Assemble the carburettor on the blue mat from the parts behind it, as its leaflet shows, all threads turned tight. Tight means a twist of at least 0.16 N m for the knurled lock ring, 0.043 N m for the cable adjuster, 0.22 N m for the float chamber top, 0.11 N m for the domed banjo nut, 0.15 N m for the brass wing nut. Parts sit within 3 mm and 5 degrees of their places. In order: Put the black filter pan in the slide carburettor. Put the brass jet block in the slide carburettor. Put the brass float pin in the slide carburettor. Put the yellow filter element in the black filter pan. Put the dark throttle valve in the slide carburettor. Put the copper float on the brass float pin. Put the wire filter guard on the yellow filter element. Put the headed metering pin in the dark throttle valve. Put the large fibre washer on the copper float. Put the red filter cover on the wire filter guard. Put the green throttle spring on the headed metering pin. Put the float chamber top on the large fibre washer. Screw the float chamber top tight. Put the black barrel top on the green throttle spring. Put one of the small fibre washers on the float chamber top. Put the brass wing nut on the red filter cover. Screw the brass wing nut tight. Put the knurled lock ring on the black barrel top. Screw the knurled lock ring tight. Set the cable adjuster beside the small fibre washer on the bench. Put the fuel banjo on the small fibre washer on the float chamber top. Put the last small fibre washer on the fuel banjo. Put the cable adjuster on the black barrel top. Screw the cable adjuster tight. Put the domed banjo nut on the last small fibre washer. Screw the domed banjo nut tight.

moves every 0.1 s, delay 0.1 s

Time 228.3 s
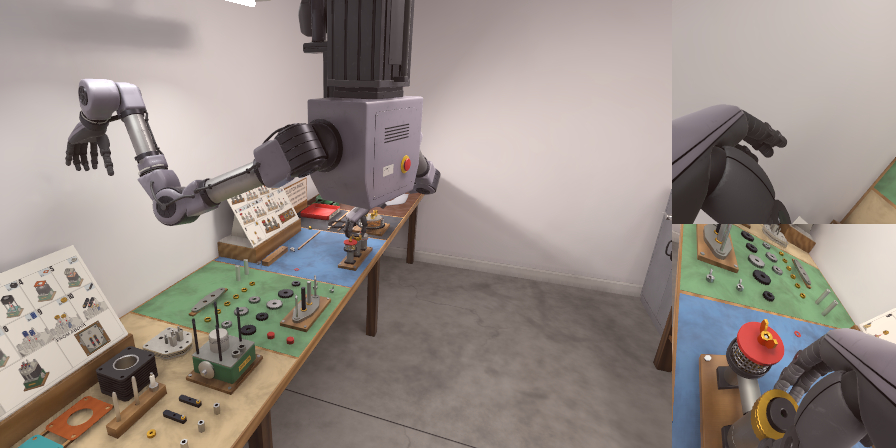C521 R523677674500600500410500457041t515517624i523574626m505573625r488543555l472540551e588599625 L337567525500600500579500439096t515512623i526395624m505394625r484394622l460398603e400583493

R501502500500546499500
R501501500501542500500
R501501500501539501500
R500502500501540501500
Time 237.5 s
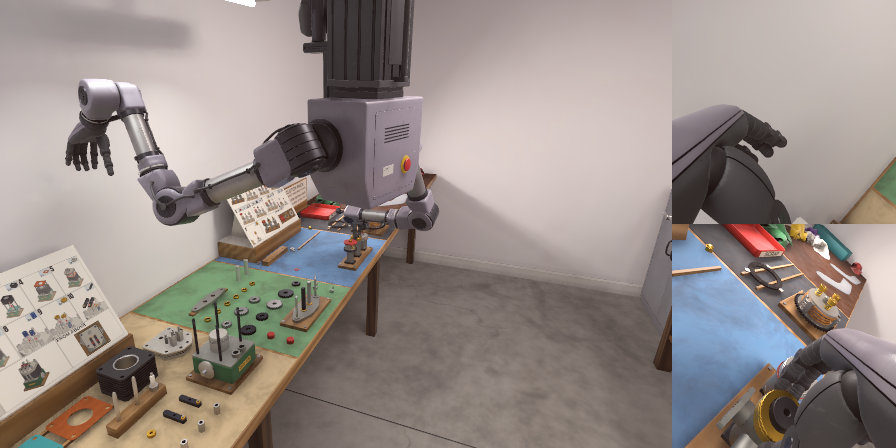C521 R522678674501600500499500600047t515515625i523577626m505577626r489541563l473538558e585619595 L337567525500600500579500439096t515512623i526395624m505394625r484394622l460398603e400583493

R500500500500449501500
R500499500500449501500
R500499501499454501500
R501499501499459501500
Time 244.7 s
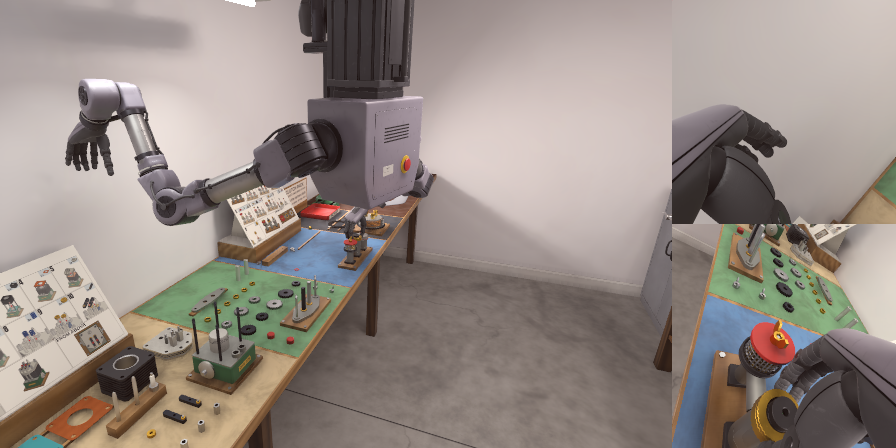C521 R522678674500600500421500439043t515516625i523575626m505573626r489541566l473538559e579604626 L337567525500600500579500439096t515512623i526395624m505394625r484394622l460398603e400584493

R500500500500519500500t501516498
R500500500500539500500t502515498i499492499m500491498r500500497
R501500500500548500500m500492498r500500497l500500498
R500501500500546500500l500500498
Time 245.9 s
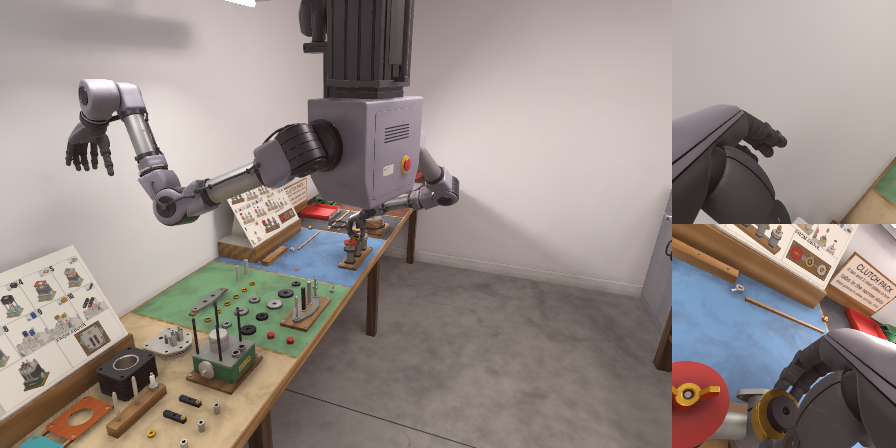C521 R523678674500600499446501584041t514517625i523574626m505573626r488542557l473539552e595611601 L337567526500600500579500439096t515512623i526395624m505394625r484394622l460398603e400584493

R499501501500555500500
R499500501500556499500
R499500501500555499500
R499501500500555499500t504516497m500493498
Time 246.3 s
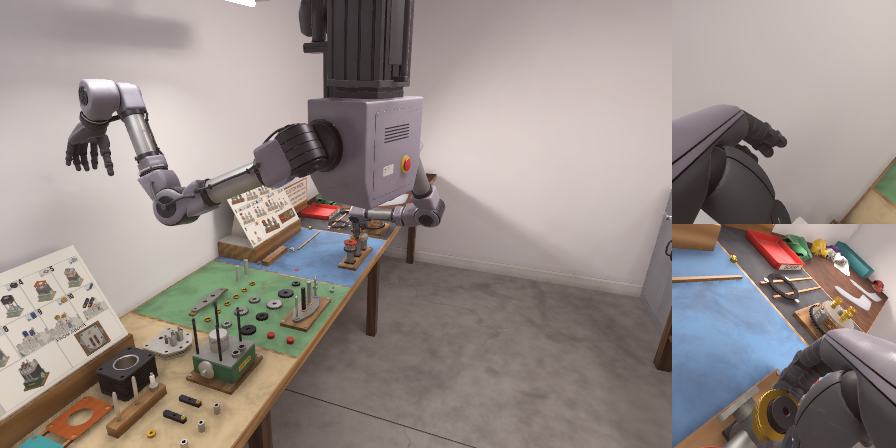C521 R523678675499600499523501597041t513517625i523573625m505572625r488542556l472540551e574625593 L337567525500600500579500439096t515512623i526395624m505394625r484394622l460398603e400584493

R499500500500556499500
R499500500500556499500
R499500501500555499500
R499500501499552499500
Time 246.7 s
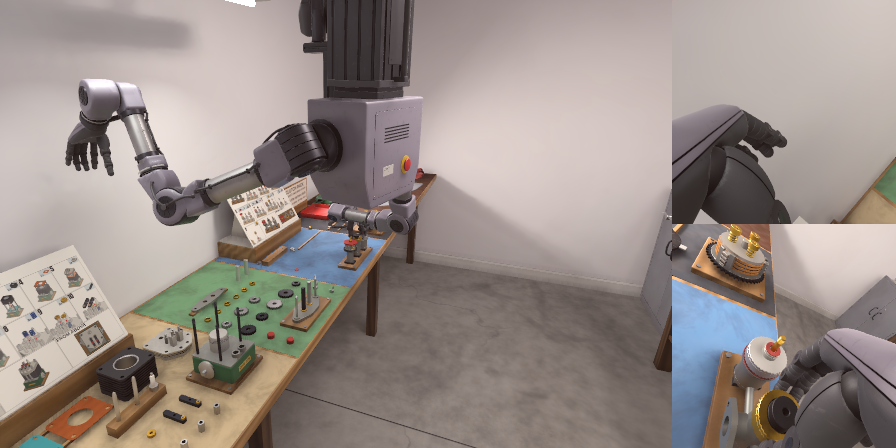C521 R523678674499600501586501551041t514517624i523573625m505572625r488542556l472540551e552628599 L337567525500600500579500439096t515512623i526395624m505394625r484394622l460398603e400584493

R499500501499532499500
R499499501499512499500
hold
hold
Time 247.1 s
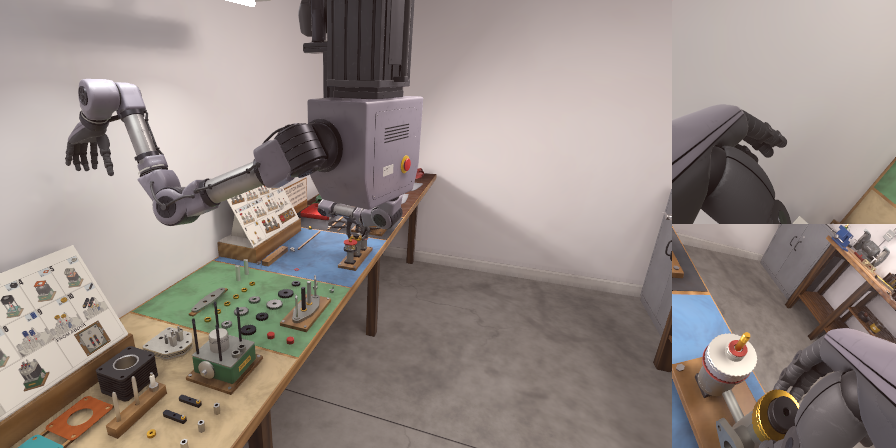C521 R523678674500600500599500514041t514517624i523573625m505572625r488542556l472540551e545627604 L337567525500600500579500439096t515512623i526395624m505394625r484394622l460398603e400584493

R499500501500501500500t503512498i500495499m500495498
R499500501500503500500t501504500i500498500m500498500
R499500501500504500500t500499500i500501500m500501500
R499500502500500500500
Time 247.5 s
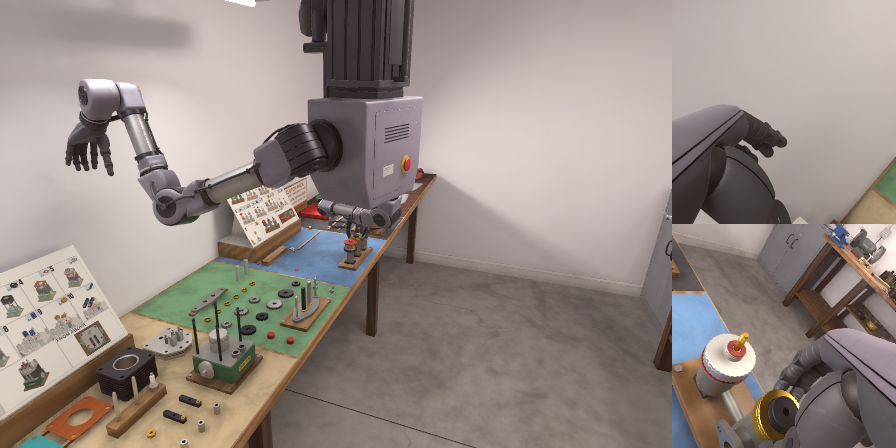C521 R523678674500600500599500511042t513516624i523574626m505573626r488542556l472540551e545626605 L337567525500600500579500439096t515512623i526395624m505394625r484394622l460398603e400583493

R499500501500481500500t501499500i500501500m500501500
R499500500499461500500i500501500
R499501499499451500500t500498500i500502500m500501500
R499500500500449500500
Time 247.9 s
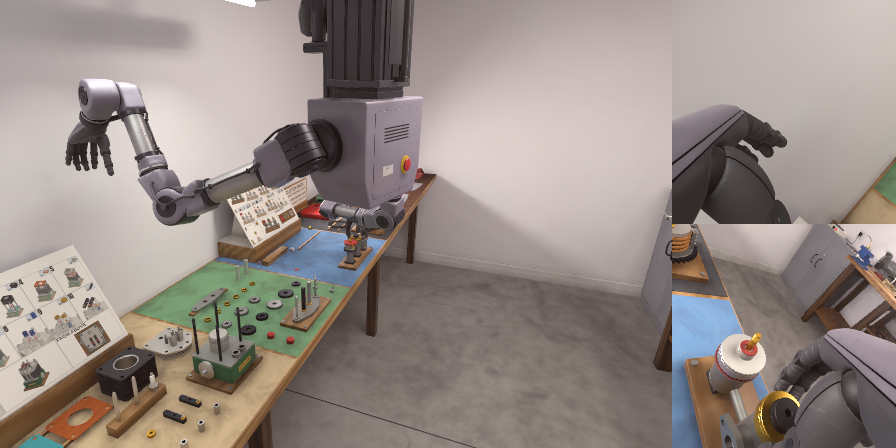C521 R523678675500600499589500545045t514515624i523575626m505575626r488542556l472540551e554629598 L337567525500600500579500439096t515512623i526395624m505394625r484394622l460398603e400583493

R499500500501449500500t500499500
R500500500501450501500t500501500i500501500m500501500r500499502l500499502
R500500500500448501500t501502500i500501500r500499505l500499504
R500499499500449501500t501502500r500499505l500499504
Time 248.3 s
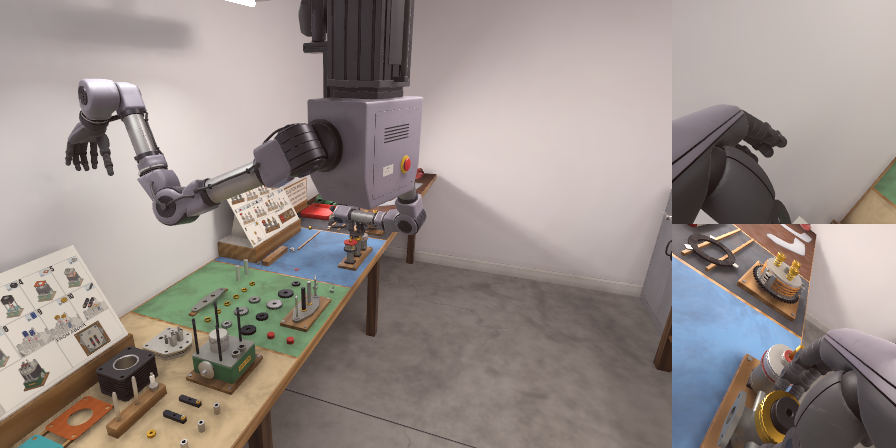C521 R522678675500600500533500594048t514514624i523577626m505577626r488542557l472539552e575625593 L337567525500600500579500439096t515512623i526395624m505394625r484394622l460398603e400583493

R500499499500450501500r500499505l500499504
R500500500500450501500t500502500
R500500500500449501500
R500500500499450501500
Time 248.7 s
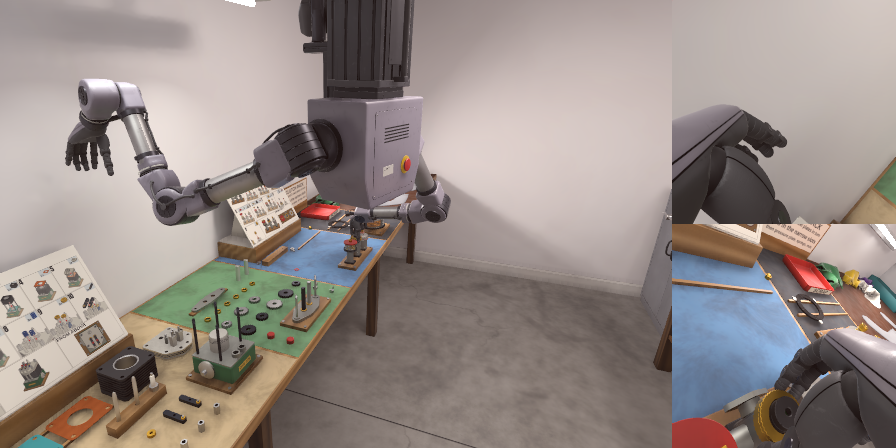C521 R522678674501600500460500591047t515515624i523577626m505577626r489541563l473538557e594611600 L337567525500600500579500439096t515512623i526395624m505394625r484394622l460398603e400583493

R501499501499455501500
R501499501500459501500
R501499501500461500500
R501500501499461500500
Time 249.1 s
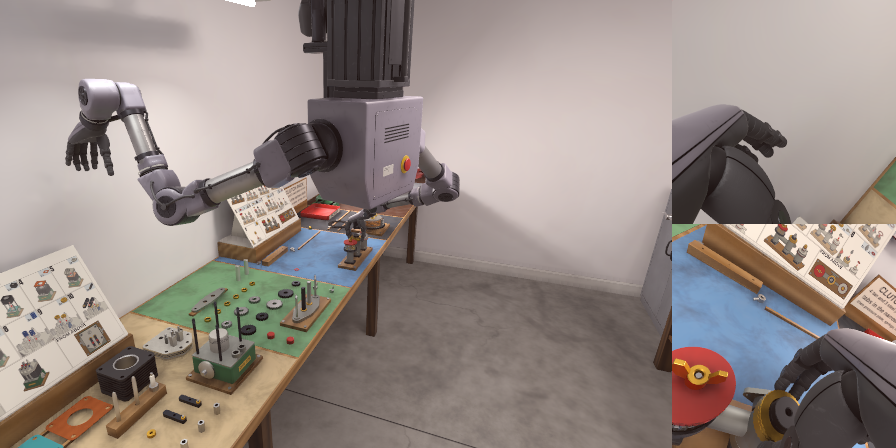C521 R522678674501600501412500548047t515515624i523577626m505577626r489540563l473538557e600598614 L337567525500600500579500439096t515512623i526395624m505394625r484394622l460398603e400583493

R500499501499461500500t499502500
R500499501499458500500t500501500
R500499500499452500500
R499498499498449501500
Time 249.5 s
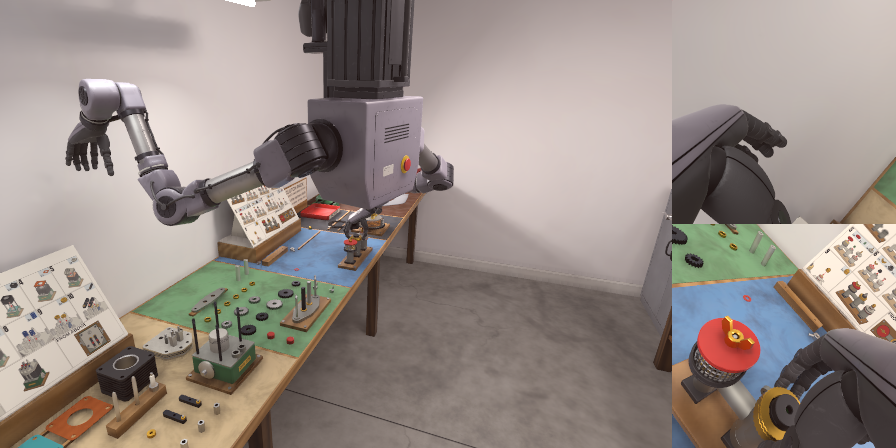C521 R523679674501600502401501489046t515516624i523577626m505577626r489540563l473538557e591598623 L337567525500600500579500439096t515512623i526395624m505394625r484394622l460398603e400584493

R499498499498451500500t500501500i500499500m500498500r500500503l500499503
R499498499498466500500i500495500m500494500
Ri499495500l500500502
R500500500499500499500t500501500i499494500m500497500
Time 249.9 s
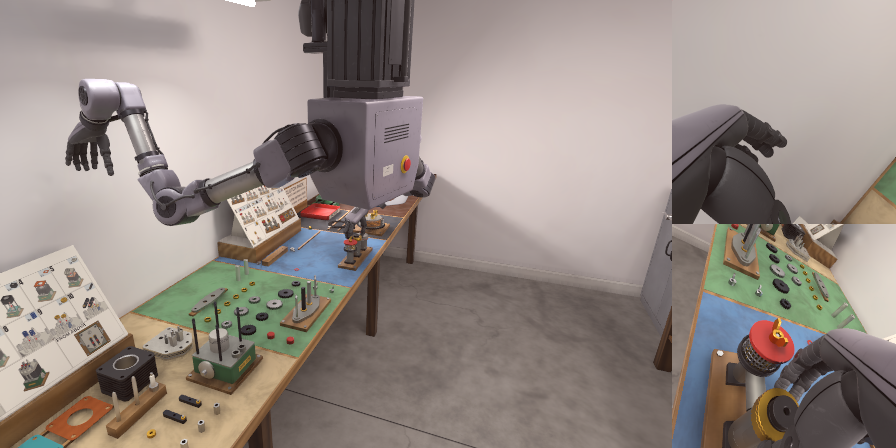C521 R523678674499600501423500437044t515516625i523575626m505574626r489540566l473537560e578604626 L337567526500600500579500439096t515512623i526395624m505394625r484394622l460398603e400584493

R500500500499504499500t500505499i500498499m500497498
R501500500500504500500t501511499i500496499m500495498r500500498l500500498
R501500500500505500500t501517497i500494498m500493497r500500497
R500499501500521500500m500492498l500500497
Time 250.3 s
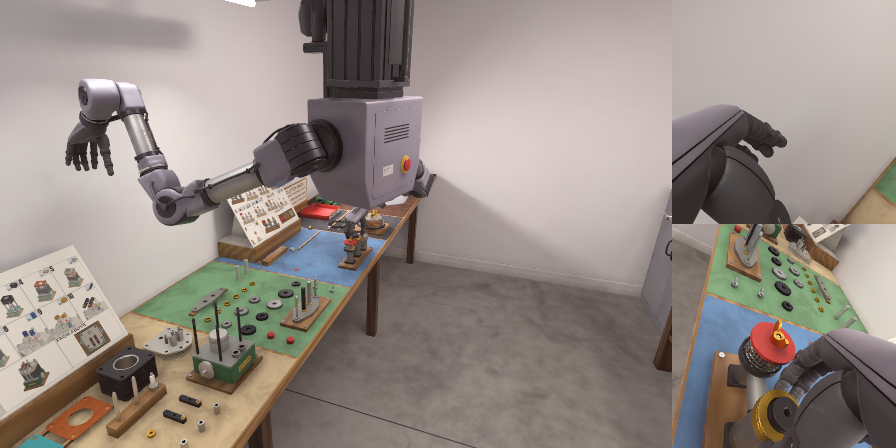C521 R523678674500600500420500440042t515517624i523574625m505574625r489541565l473538559e580603626 L337567525500600500579500439096t515512623i526395624m505394625r484394622l460398603e400584493

R500500501500540500500i499493499m500491498r500500497
R500500500500548500500r500500497l500500498
R500500500500547500500l500500498
R500500500500544500500i499492499r500500497l500500498
